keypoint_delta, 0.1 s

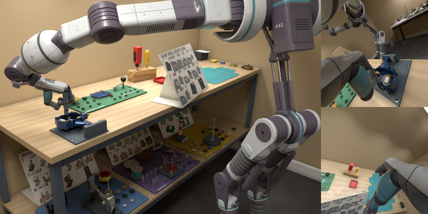R 165 18 1770, 0 100 0, -43 0 90, 119, tips 21 -14 152, 30 130 154, 6 130 155. L -393 508 1201, 27 96 5, -95 27 -16, 0, tips 29 -54 100, 26 -60 154, 8 -54 93. Base. Camera 584, 1 37 93, 100 -3 0

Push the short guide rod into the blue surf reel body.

R500500500t500500500 L502500497498501501498501502t500500499i500501500m500500500 B500500500
